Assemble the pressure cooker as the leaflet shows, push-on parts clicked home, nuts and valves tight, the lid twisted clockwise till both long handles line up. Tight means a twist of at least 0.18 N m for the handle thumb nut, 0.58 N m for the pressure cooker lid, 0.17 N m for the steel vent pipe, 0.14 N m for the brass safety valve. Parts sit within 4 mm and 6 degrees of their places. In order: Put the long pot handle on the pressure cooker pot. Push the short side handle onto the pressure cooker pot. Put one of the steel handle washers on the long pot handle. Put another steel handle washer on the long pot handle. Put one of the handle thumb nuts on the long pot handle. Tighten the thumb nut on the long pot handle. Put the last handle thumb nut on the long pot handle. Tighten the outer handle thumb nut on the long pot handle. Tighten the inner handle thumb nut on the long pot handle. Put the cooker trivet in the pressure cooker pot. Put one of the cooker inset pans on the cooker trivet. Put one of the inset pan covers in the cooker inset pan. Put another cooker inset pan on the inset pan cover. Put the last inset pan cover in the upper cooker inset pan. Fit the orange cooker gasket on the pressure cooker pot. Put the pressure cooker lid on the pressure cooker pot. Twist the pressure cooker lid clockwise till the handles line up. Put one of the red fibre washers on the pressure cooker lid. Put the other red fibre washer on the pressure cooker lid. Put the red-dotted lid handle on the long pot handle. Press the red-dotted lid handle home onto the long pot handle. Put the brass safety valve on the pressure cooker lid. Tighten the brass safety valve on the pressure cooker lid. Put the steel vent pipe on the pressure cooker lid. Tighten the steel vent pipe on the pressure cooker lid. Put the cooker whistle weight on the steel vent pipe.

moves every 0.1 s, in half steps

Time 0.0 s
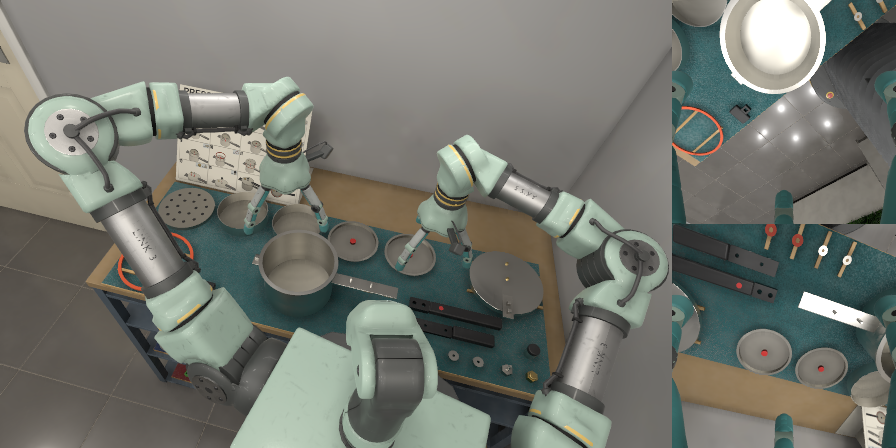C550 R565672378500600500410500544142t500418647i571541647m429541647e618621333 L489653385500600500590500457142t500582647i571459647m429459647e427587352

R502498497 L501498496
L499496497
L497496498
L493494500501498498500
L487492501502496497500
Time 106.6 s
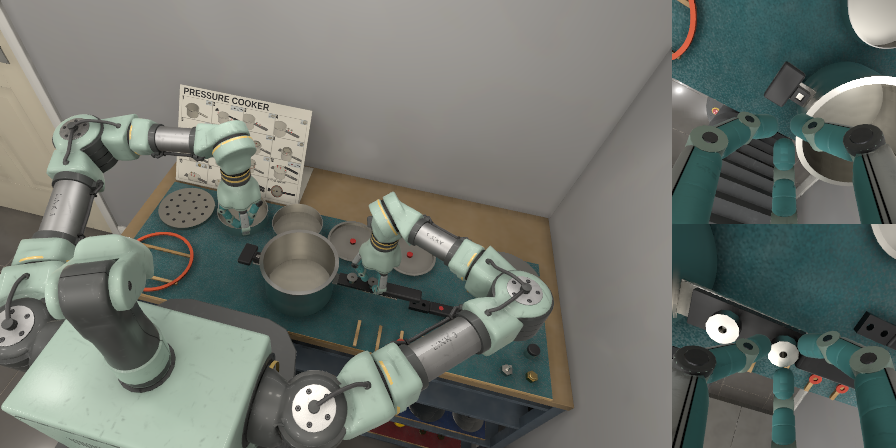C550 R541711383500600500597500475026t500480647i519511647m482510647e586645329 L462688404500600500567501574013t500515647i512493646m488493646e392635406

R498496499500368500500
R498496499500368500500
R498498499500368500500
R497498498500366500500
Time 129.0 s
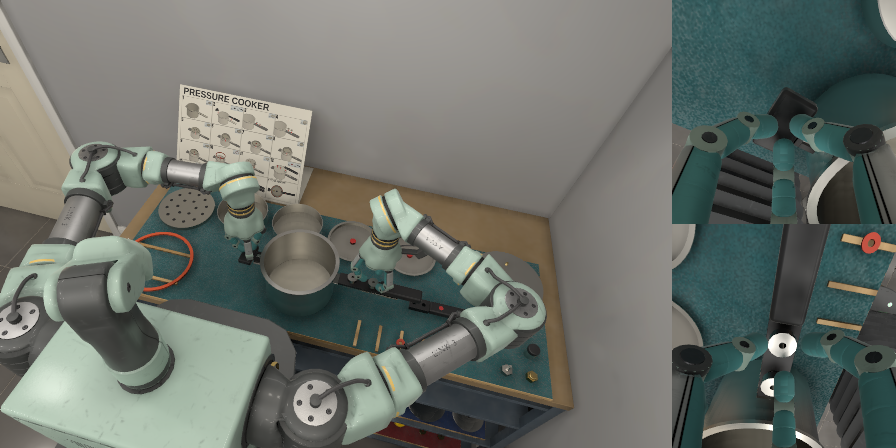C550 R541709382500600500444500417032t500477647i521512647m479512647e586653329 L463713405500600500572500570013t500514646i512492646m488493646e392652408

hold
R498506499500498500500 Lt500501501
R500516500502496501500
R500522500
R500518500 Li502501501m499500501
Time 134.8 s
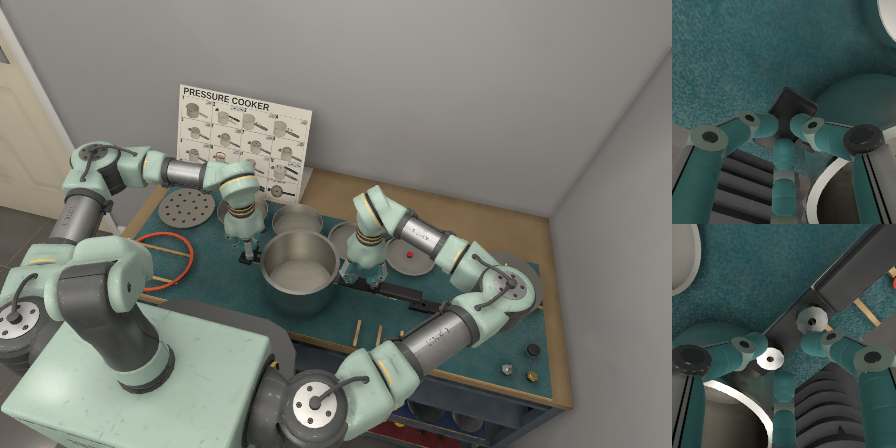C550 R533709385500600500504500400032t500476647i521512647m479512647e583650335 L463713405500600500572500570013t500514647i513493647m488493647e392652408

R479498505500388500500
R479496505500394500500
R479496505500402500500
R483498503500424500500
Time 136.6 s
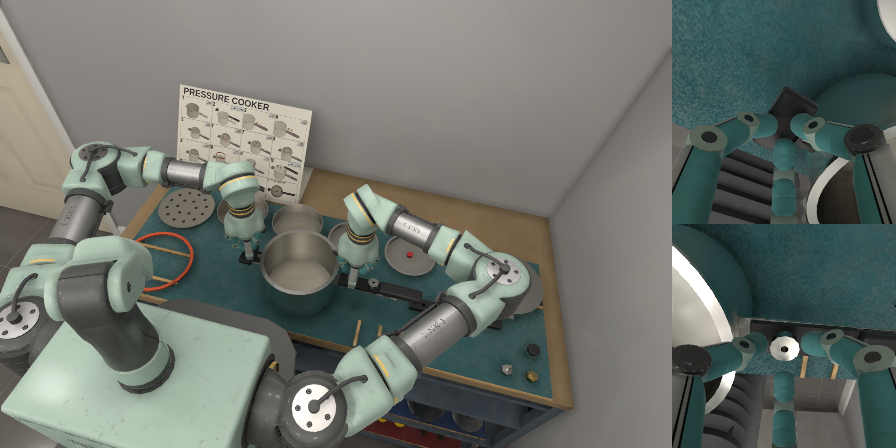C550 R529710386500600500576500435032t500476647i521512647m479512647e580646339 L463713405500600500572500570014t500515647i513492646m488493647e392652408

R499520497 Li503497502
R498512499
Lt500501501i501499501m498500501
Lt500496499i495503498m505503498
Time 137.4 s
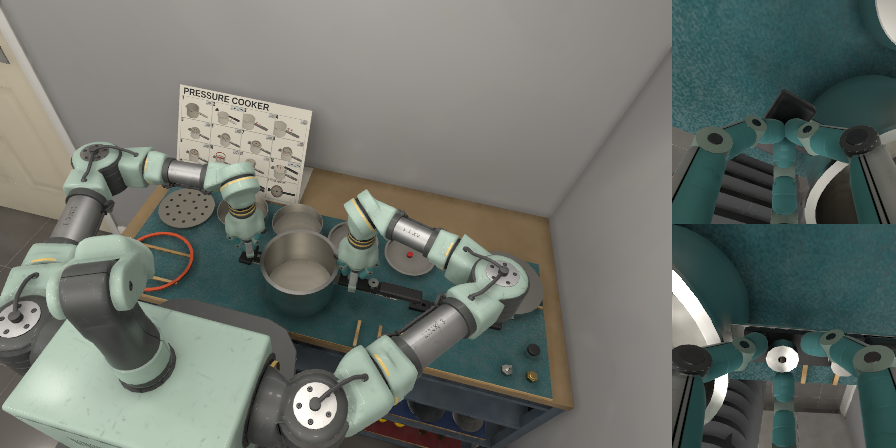C550 R529714386500600500575500434030t500478647i520511647m480512647e580648339 L463714405501600500572499570001t500509644i507496644m493496643e392653408

Rt500506500i494497500m505497500 Lt500508503
Rt500501499i494497499m505497499 Lt500508504i505497503
Ri498499499m505497499 Li505496503m496497503
Rt500510496i489494494m510494495 L497506498t500508504i506496503m495496503
Rt500526487i472484480m527485481 Li506495503
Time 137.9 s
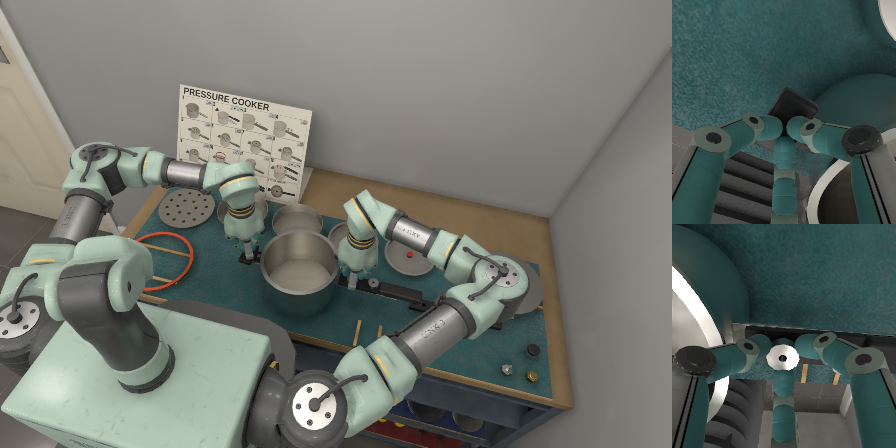C550 R529713386500600500575500434021t500480647i516509647m485508647e580648339 L463713405500600500572500570007t500512645i510495645m490495645e392653408

Rt500531481i465480471m534481472 Lt500509504i507495503m495496503
R498498499500506500500t500530482i466480472 Lt500509504m494496503
R498496499500528500500 Lt500510504i507495503m494496503
R498496499500556500500t500528483i467480473m532480473 Lm494495503
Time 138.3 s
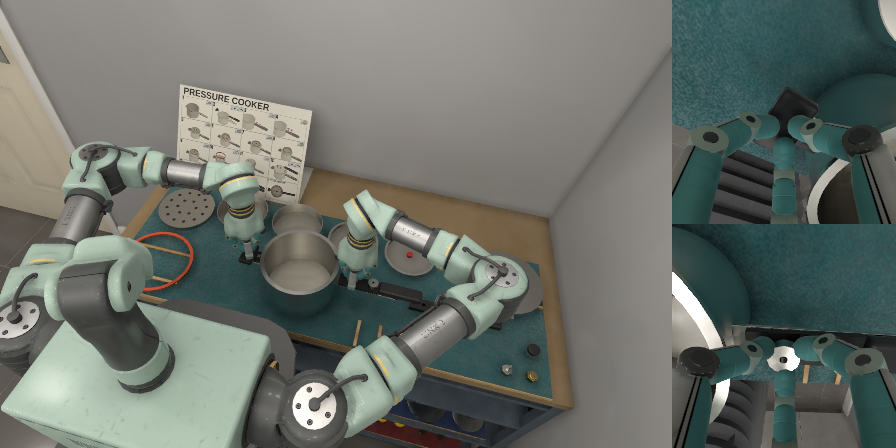C550 R529714386500600500572500431018t500483646i515509646m486509646e580649339 L463713405500600500572500570010t500513646i512493646m489494646e392652408

R498496499500574500500 Lt500510504
R500496500500582500500 Li506496503
R500496500500582500500i467479473m529478474 Lm494496503
R500496500500584500500 Lt500510504
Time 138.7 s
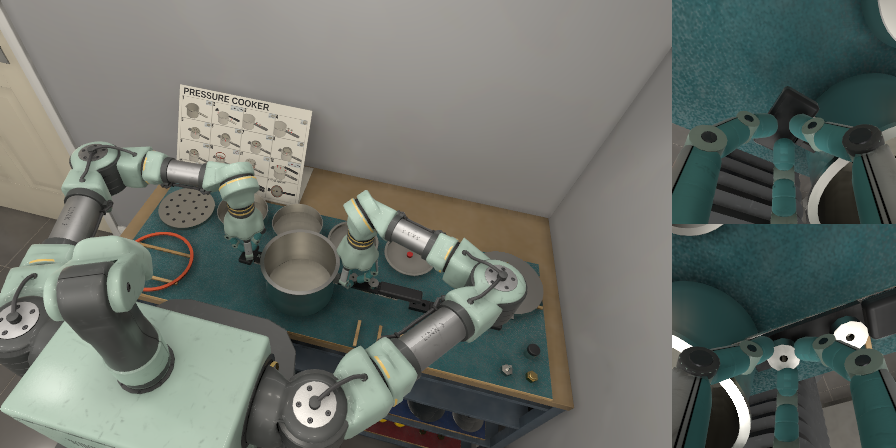C550 R529714386499600500532500405017t500483646i514509646m488510646e581652339 L463713405500600500572500570013t500514646i513493646m488493646e392652408

R500496500500582500500t500532479i464477468m532475469 Lm495496503
R500496500500582500500t500535476i461476463m535474464
R500496500500582500500t500538472i458475456m537472458 Lt500509503
R501496498500580500500i457476457m536471459 Lt500509503
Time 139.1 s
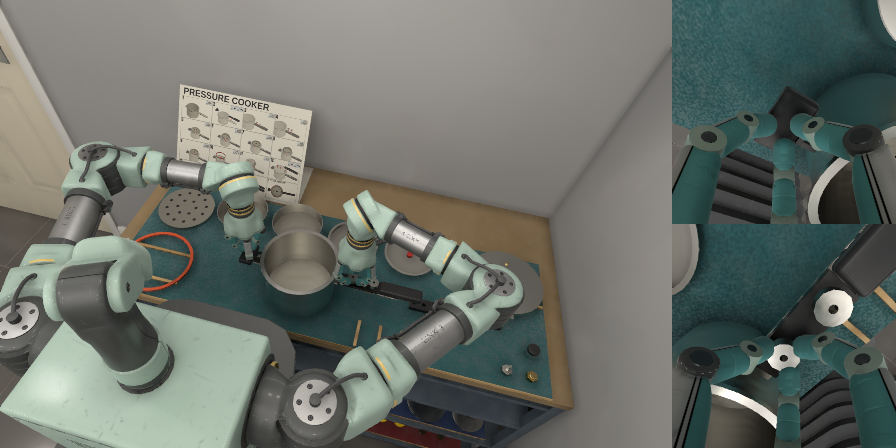C550 R528714386500600500483500401017t500483646i516507646m491511645e581655339 L462713405501600500572500570014t500515647i513492647m487493647e392652408

R501496498500556500500 Lm495496502
Ri456478456m533469460
Li504497502
Ri455479457m531467461
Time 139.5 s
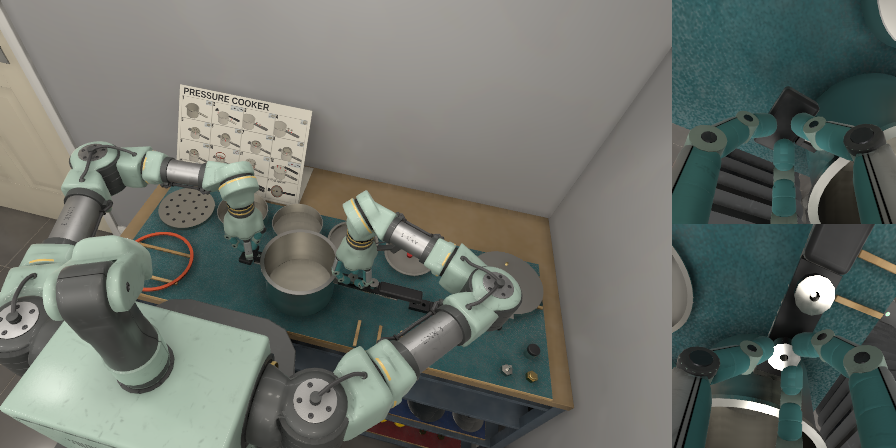C550 R528714386500600501460500408017t500483646i517506646m492512645e580656339 L462713405501600500572500570015t500515647i513492647m487492647e392652408

hold
Rt501530481i463482471m529473470
Rt500511495i485493493m510490493 Lt500507502
Rt500499500i501500500m500501500 Li504498502
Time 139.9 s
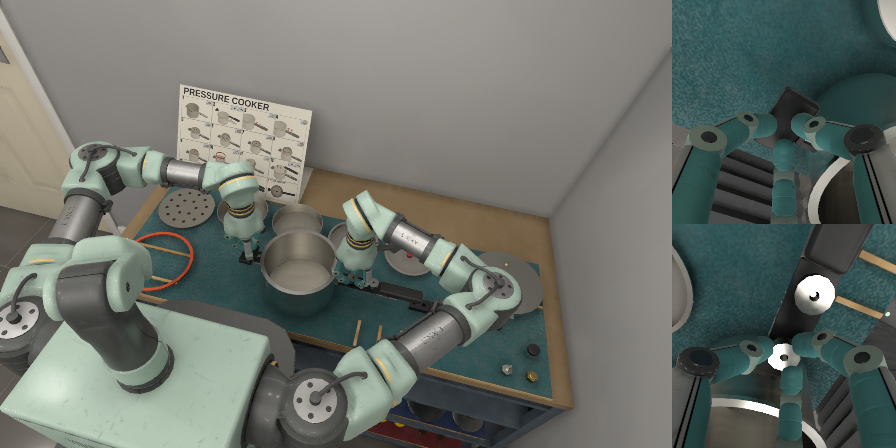C550 R528714386500600501460500408018t500482646i517506646m492512645e580656339 L462713405501600500572499570015t500516647i513492647m487492647e392652408

Rt500498500i501501500m498501500 Lm496497502
Rt500497500i502501500m498501500 Lm497497502
Rt500497499i503502499m498501499 Lt500505502
Rt500496500i503503500m493500500 Li503498502
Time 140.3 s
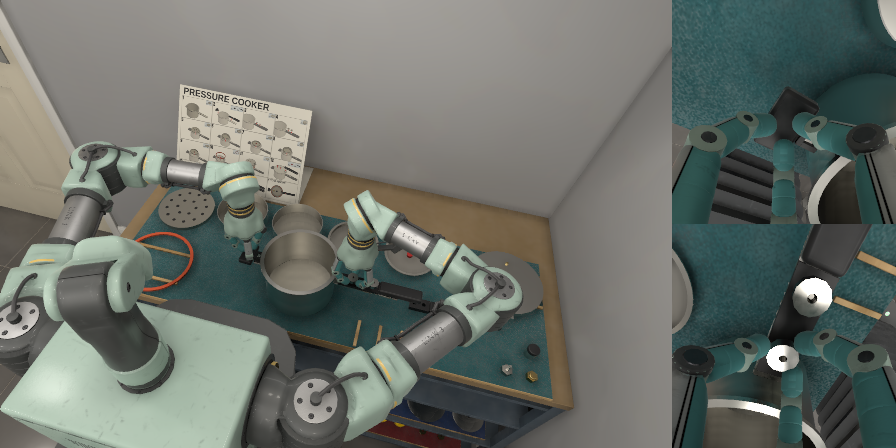C550 R529713386500600500459500409025t500478647i519507646m488515646e581656338 L463713405500600500572500570016t500517647i513492647m487492647e392652408

Ri501504500m492500500 Lt500504502
R498496499t500499500
R497484501m492499501 Lt500503502i503499502
R497474501500494500500t500501500m492499502 Lm497498502
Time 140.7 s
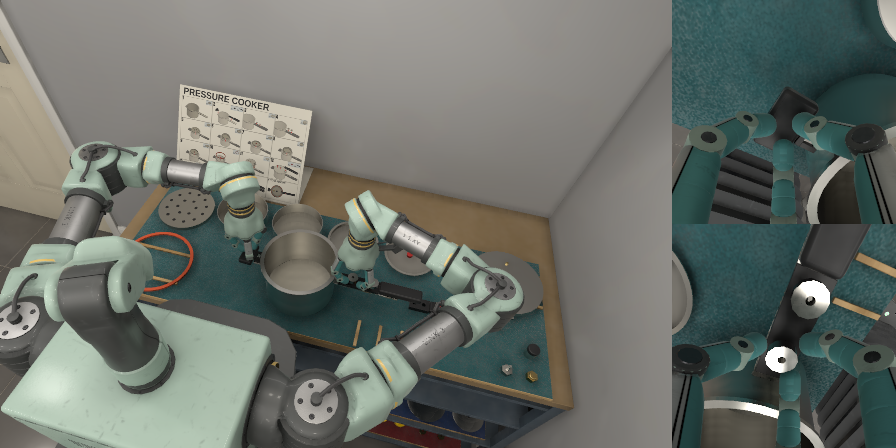C550 R529713386500600500459500409029t500476646i520511646m485514645e581656338 L463713405500600500571500570016t500516647i513492647m487492647e392652408

R497472501500470500500m492498502 Lt500503502
R496482499498442499500m493497502
R498490499499416497500m499498500 Lt500502501i503500501m498499501
R498496499501402498500m502500500
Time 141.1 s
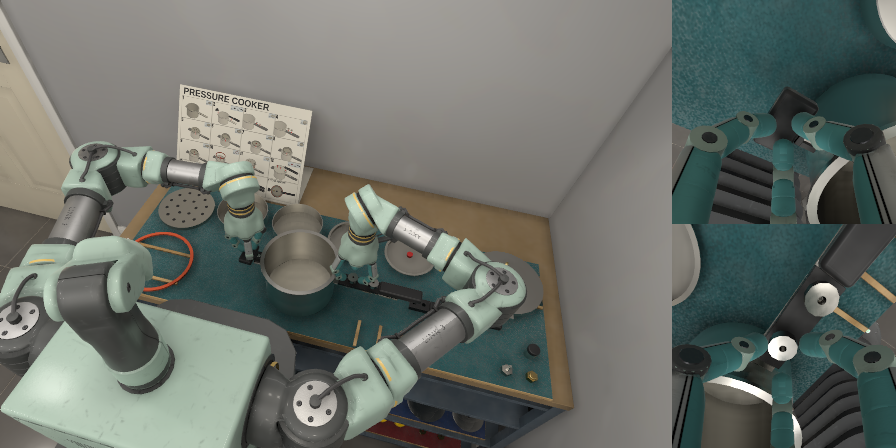C550 R529710386500600500487500401032t500477647i520511646m476511647e581652339 L463713405500600500572499570015t500516647i513492647m487492647e392652408

R498496499500396500500 Li502500501
R498496499500396500500 Lt500501501
R498496499500404500500m501500500 Li502501501
R498496499500414500500 Lm498500501
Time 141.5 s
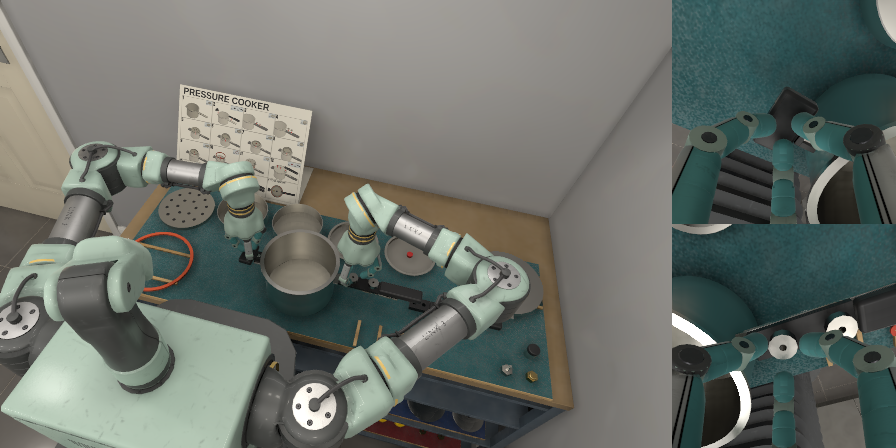C550 R529709386500600500548500412031t500477647i520511646m479512647e581648339 L463713405500600500572499570015t500516647i513492647m487492647e392652408

R498496499500432500500 Lt500501500
R498496499500452500500 Li502502500
R497498501500474500500
Lt500499500m499500500
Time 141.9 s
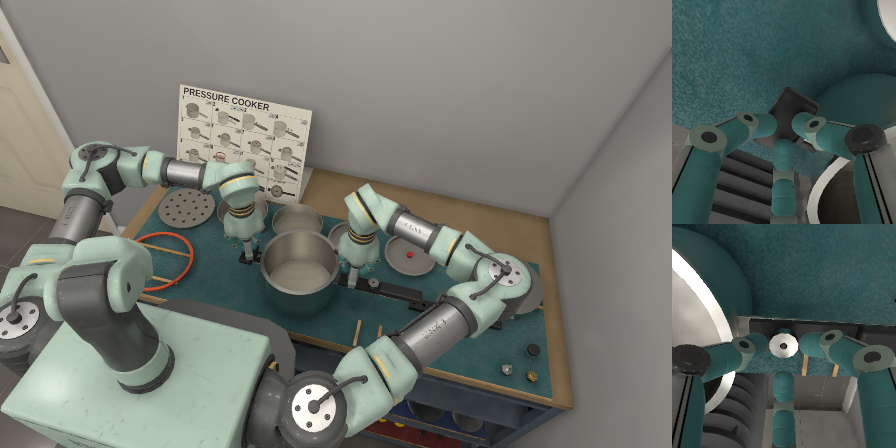C550 R529709386500600500575500434031t500477647i520511646m479512647e580646339 L463713405500600500572500570015t500516647i513492647m487492647e392652408

hold
R498496499 Lm499501501
Lt500499500i501501501
hold
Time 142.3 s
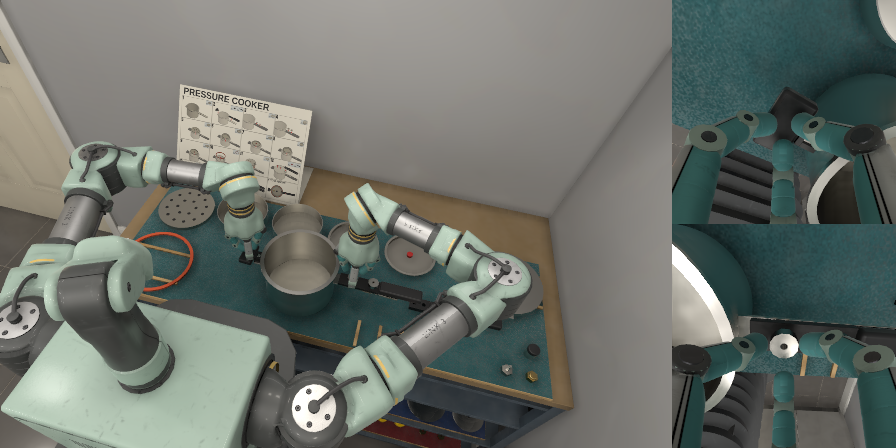C550 R529709386500600500575500434031t500477647i520511646m479512647e580646339 L463713405501600500572499570015t500516647i513493647m487492647e392652408

R498498499 Li500501500m499502500
R498504499
R498512499 Lt500498499
R498520499
R498522499
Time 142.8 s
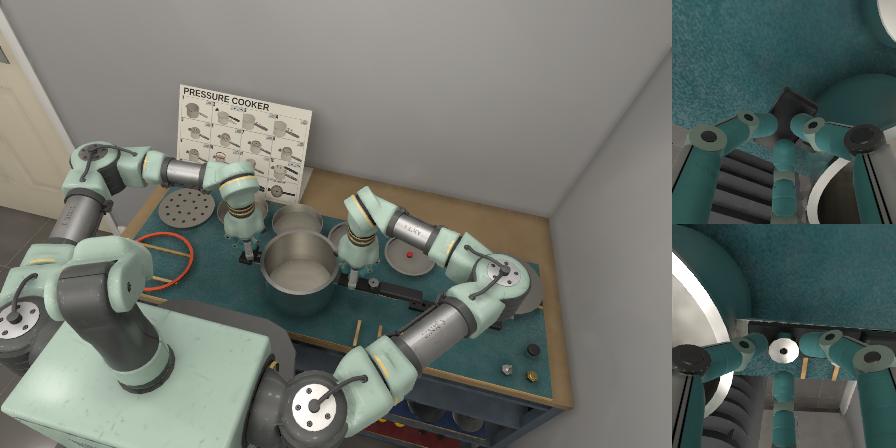C550 R529711386500600500575500434031t500477647i520511646m479512647e580647339 L463713405500600500572500570014t500515646i513493646m487493646e392652408

R498516499 Lm500502501
R498508499
Li499500501m500501501
hold
hold
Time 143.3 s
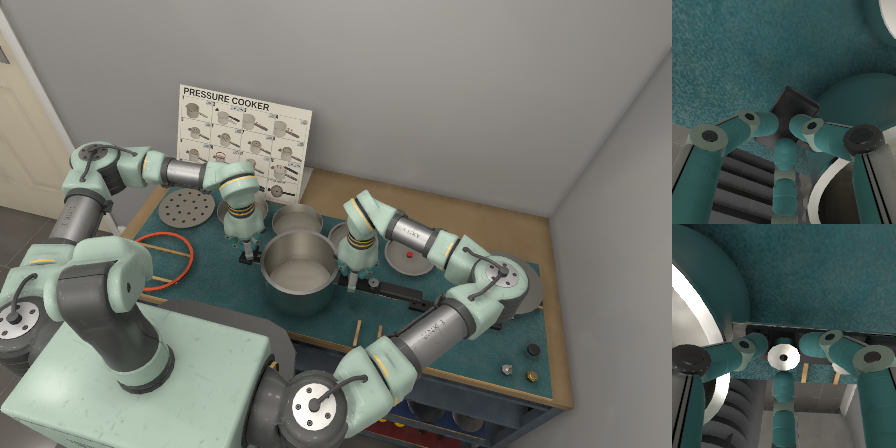C550 R529713386500600500575500434031t500477647i520511646m479512647e580648339 L462713405500600500572500570013t500514646i513494647m487494647e392652408

Rt500505500i496498500m505497500 Lt500501500
hold
Rt500505500i496498500m505497500 Li499498500
Rt500500499i500501500m505497500 Lm500499500
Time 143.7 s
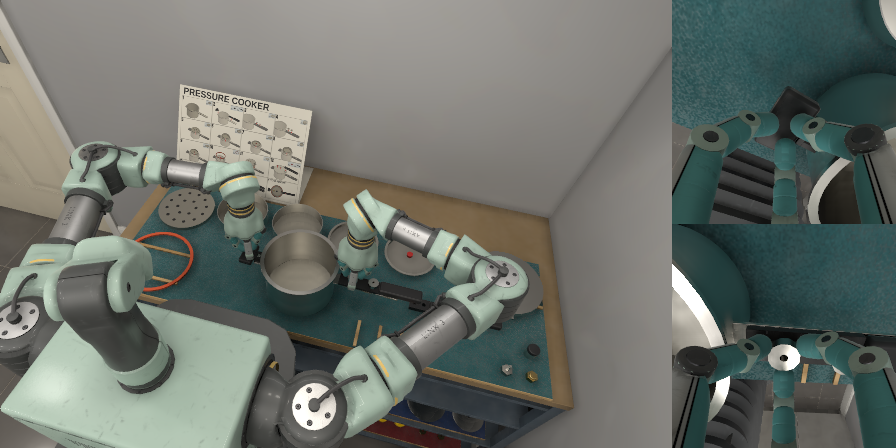C550 R529713386500600500575500434023t500480647i518510647m484509647e580648339 L462713405500600500572500570013t500515646i513494647m487494647e392652408

Rm505497500 Li498498500
Rt500508497i491495496m509495496
Rt500521490i475485485m522487484
Rt500527486i469482478m529483477 Lt500500501
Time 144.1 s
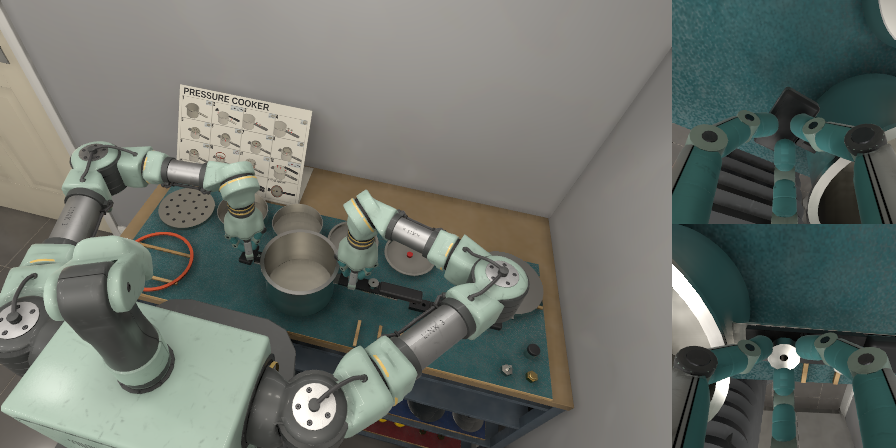C550 R529713386500600500575500434019t500482646i516509646m486508646e580648339 L462713405500600500572500570014t500515646i513493646m487493646e392652408

R500498500501510498500t500529483i467480474m532481473 Li498498501m501499501
R498496499501524498500t500530482i466479472m534481471
R498496499500538500500t500528483i469480475m532482473
R498496499500544500500 Li498498500
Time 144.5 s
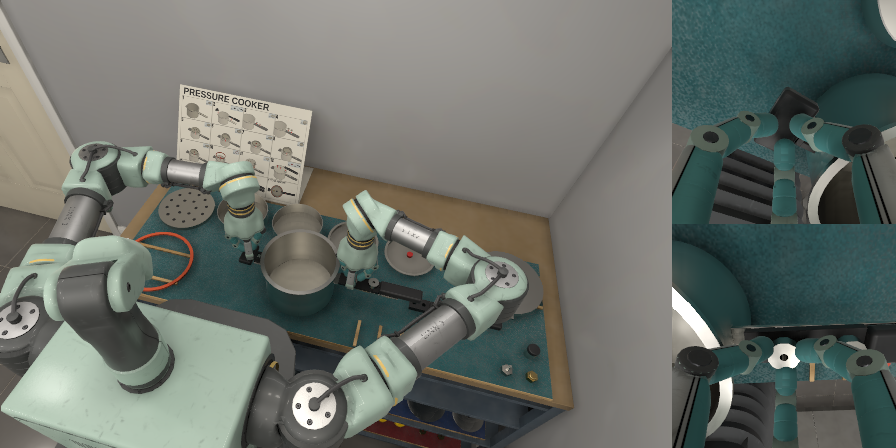C550 R529714386500600500564500424017t500482646i514510646m489509646e580649339 L463713405500600500572500570013t500514647i513493647m487493647e392652408

R500496500500544500500i471478475m529480474
R500496500500544500500
R500496500500544500500t500531480i466478470m530476471 Lm502499500
R500496500500546500500t500534476i462478464m532474465 Li499498500
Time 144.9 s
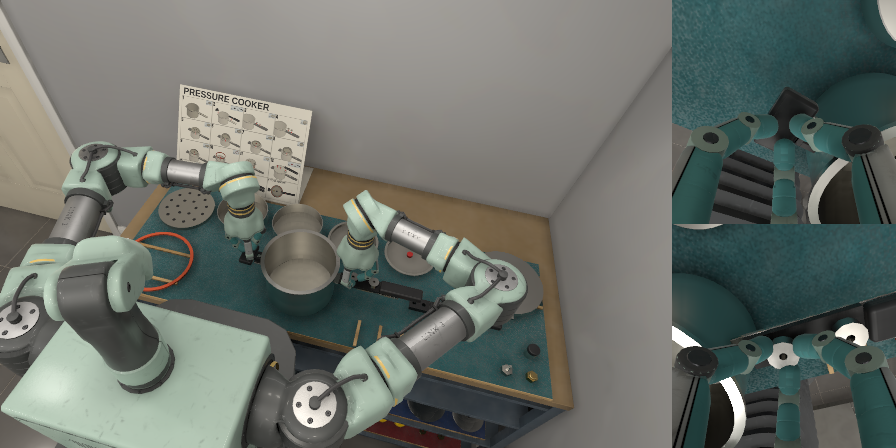C550 R529714386500600500542500409017t500482646i517506646m492511645e581651339 L463713405500600500572500570013t500514647i512492647m487493647e392652408

R500496500500546500500t500537473i458478459m534472461
R500496500500546500500m532471462 Lt500501500i500498500
R501496498500538500500i456480458m529469463
R503496499500524500500i455482459m527468465 Li501499500
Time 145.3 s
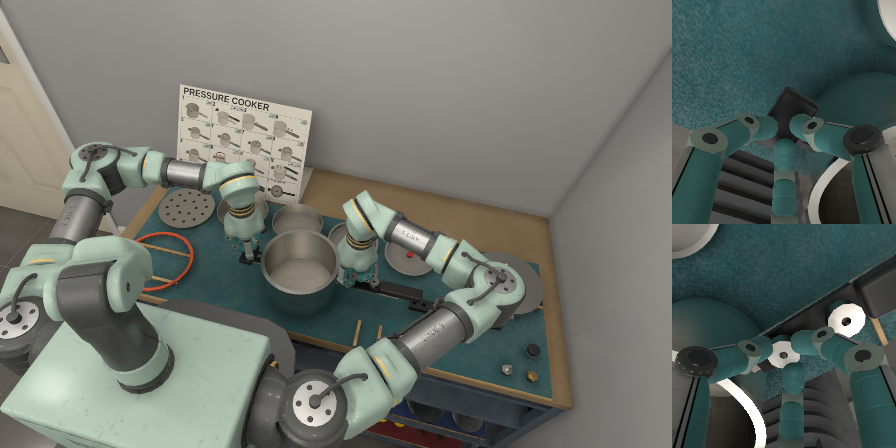C550 R528714386500600501518501402017t500482646i518504645m495512644e581653339 L463713405501600500572500570013t500514646i511492646m487493646e392652408

hold
Rt501537473m526467465 Li501500501
Lt500501501i502500501
Rt501537472i455483458m526466464
Rt501521488i473489483m516479484
Rt500501500i499500500m501500500 Li502501501
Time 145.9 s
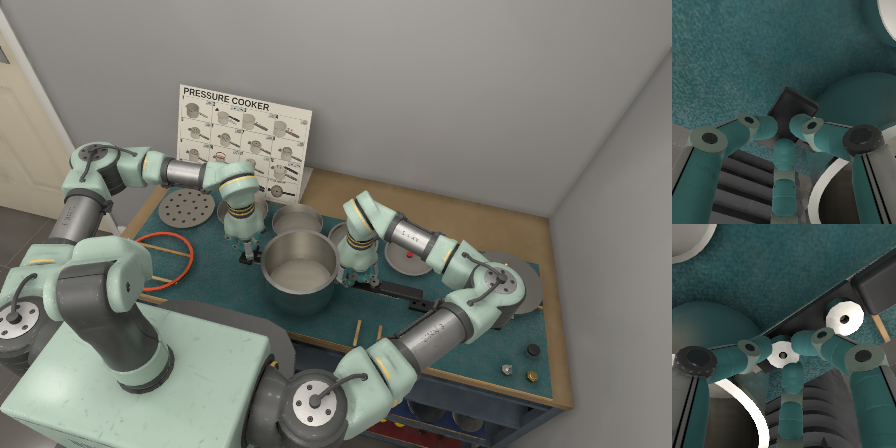C550 R528714386500600501516501401018t500481646i518504646m495512644e581653339 L463713405501600500572500570013t500514647i511492646m487493647e392653408

Rt500499500i501501500m499501500 Lt500502501i503501501
Rt500498500i502501500m498501500
Rt500497499i502502500m498501499 Lm502498501
Rt500496499i503503500m492501500 Li503501501
